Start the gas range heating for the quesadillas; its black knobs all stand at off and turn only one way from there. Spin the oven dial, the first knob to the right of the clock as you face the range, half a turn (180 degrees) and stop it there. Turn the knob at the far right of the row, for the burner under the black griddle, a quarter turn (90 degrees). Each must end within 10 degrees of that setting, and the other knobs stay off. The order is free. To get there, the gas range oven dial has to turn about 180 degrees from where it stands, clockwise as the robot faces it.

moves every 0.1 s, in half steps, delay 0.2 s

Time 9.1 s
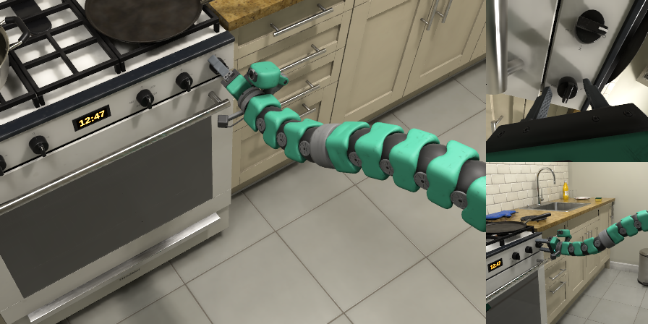C551 R493760535442500582458414470061e569727445

R523498460520500472500
R511492444523500467500
R494496437523500467500
R473492434523500467500
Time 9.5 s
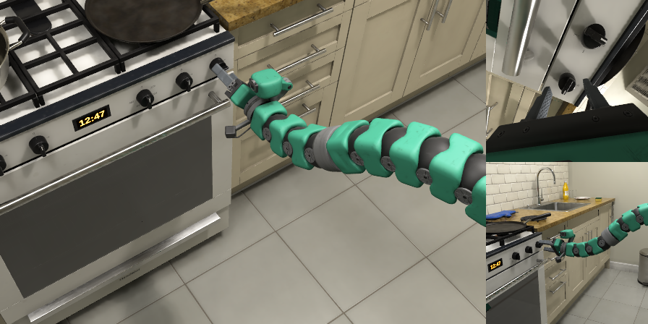C551 R497760527442500581443428460061e566720440

R462498437523502467500
R448492441525502468500
R445494444523502467500
R440496448523500467500
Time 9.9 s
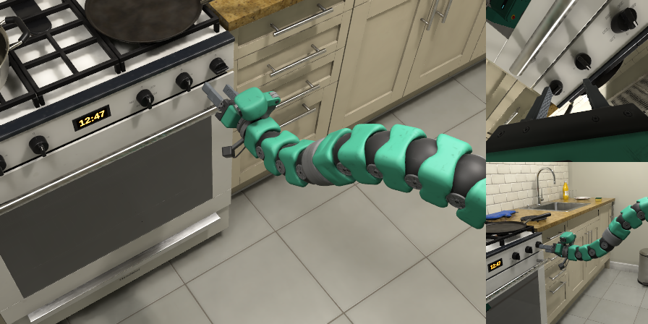C551 R490760514442500581429451449061e556715429

R437496449524500465500
R439496457523502467500
R433496455523500467500
R433496464523500467500
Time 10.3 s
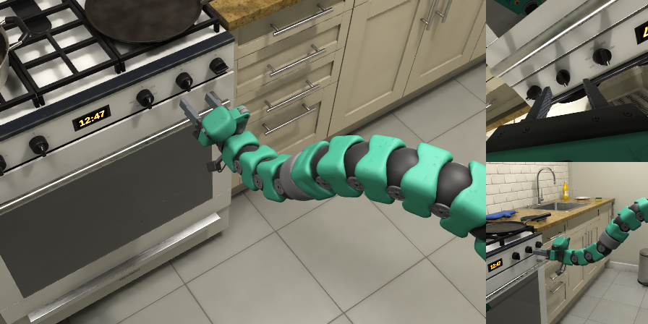C551 R475760502442500582420483443061e546715421

R432498471523500467500
R432498487523500467500
R434498504523500467500
R449496522523500467500
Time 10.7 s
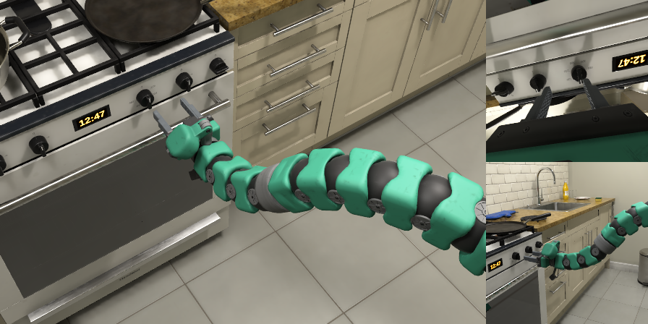C551 R462760498442500582419508442061e537719417

R464494530523500467500
R480498532522500469500
R484496528521498471500
R489494519517498478500
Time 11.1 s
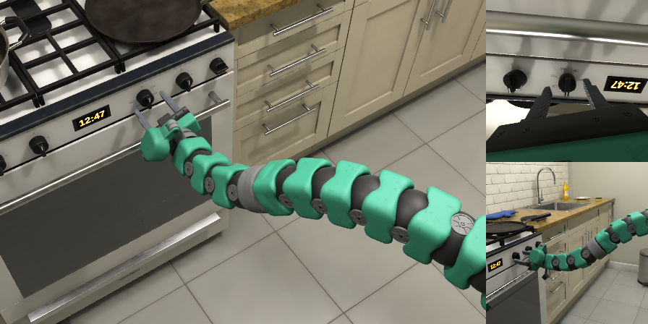C551 R454760503443500582424536447061e532726419

R495498509511500485500
R498496503507500492500
hold
hold
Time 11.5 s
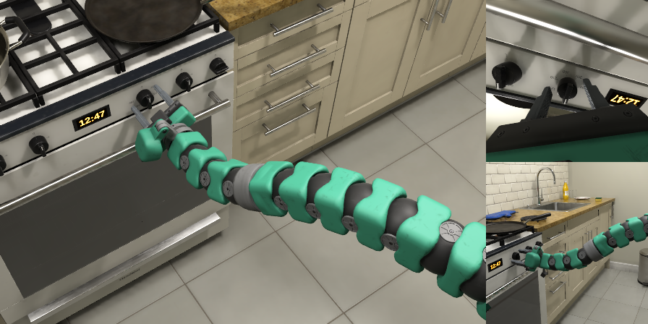C551 R452760506442500582429550450061e531729420

R501496498
R501496498499500502460
R501496498499500502460
R501496498500500500460
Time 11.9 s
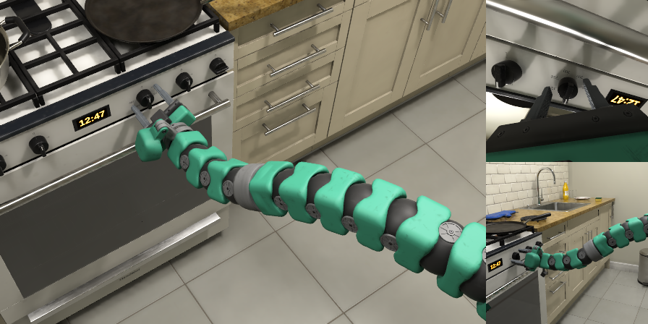C551 R452760506442500582429550450061e531729420

R500496500500500500460
R502494501500500500490
R502494501500500500490
R502494501498500503490
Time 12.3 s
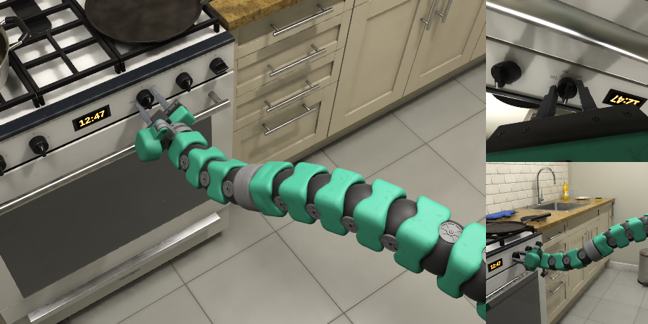C551 R452760506442500582429550450036e531729420

R502496501486500520500
R502496501472500542500
R502496501455500564500
R502496501444500579500
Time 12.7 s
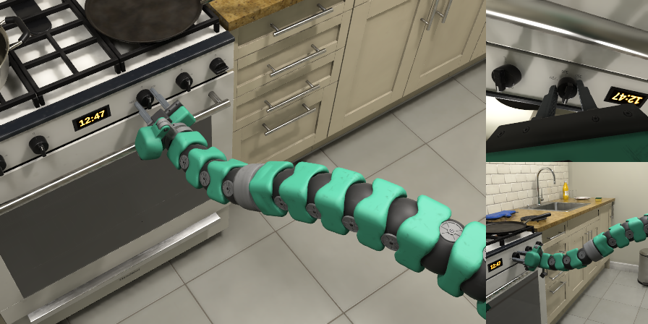C551 R452760506442500582423535446037e532729421

R502496501438500589500e531530518
R502496501439500592500
R503496502438500594500e533544514
R503496502437498591500
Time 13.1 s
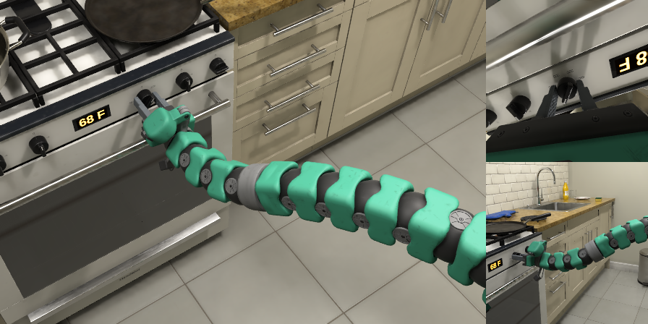C551 R452760506443501582424463447037e537734423

R503496502437498591500
R503496502438500594500e510528503
R503496502439502592500
R503496502436502593500e496500500
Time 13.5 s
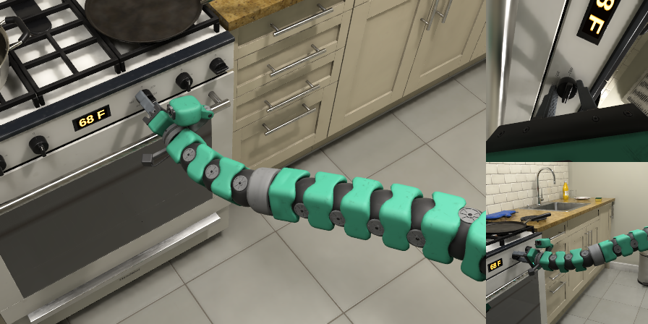C551 R452760506442501581467409477036e541742425

R503496502435502594500
R503496502436500593500e499500502
R503498502437500591500e489468503
R503498502438500589500e480450503
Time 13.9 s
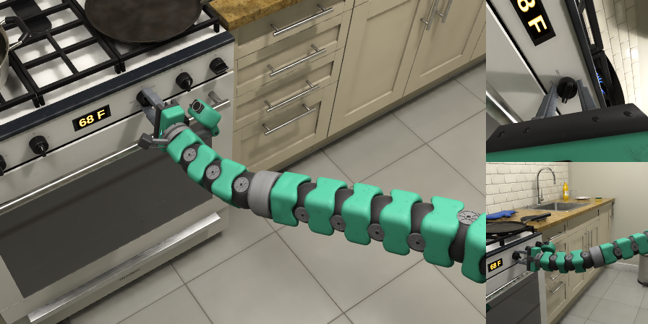C551 R452760506442500581529407521036e542745424

R503498502446500575500
R503498502461500554500e488474500
R503498502478500527500
hold
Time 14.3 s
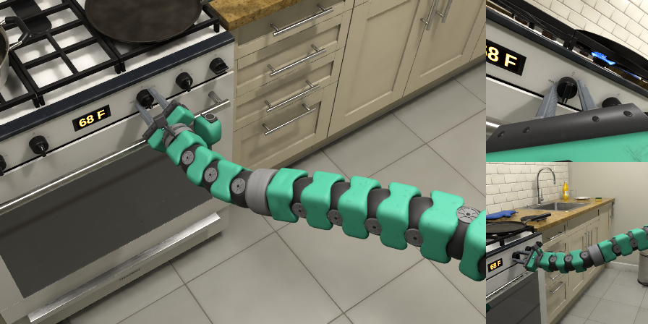C551 R452760506442499581569446548036e540739424

hold
hold
R503498504500500500524
hold
hold
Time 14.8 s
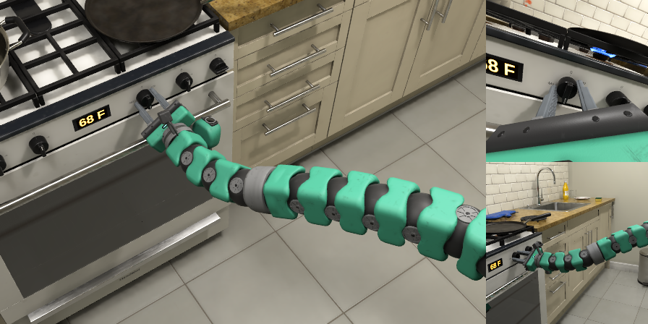C551 R452760506442500582571450550036e539737424

hold
hold
R500498496
R503498495
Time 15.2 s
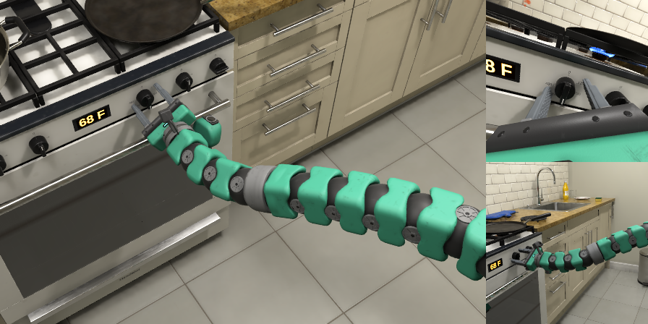C551 R452760507442500582571450550060e539737425

R508496486
R517496473
R533496450
R548492431500500500500
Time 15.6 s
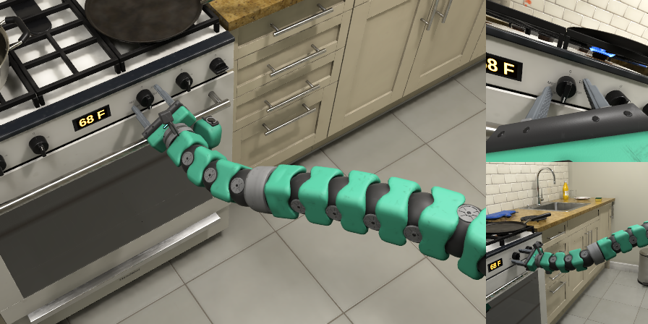C551 R453760505442500582571450550060e540735424

R557492420e527434444
R555496423e517442434
R542498441e501456441
R527496465e492470457
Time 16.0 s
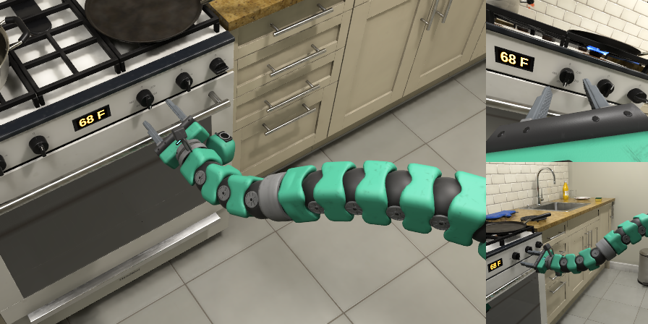C551 R463760490442500581570450551060e546723413

R510494483e489482475
Re494494490
hold
hold
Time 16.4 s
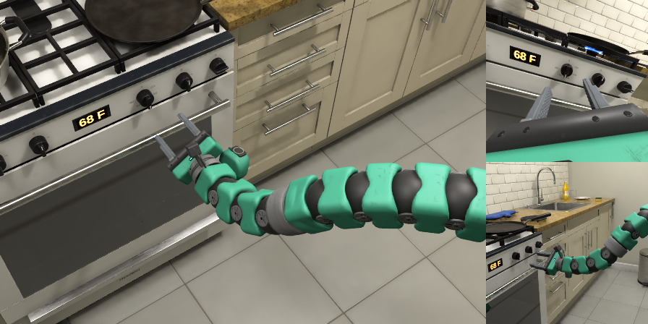C551 R468760484442500581570450550060e545719408

hold
hold
hold
hold
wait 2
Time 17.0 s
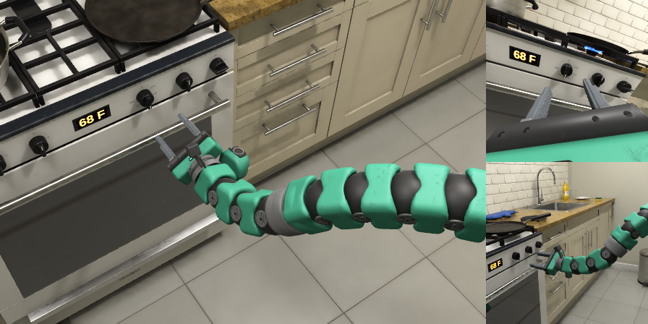C551 R468760484442500582571450550060e545719407

hold
hold
hold
hold
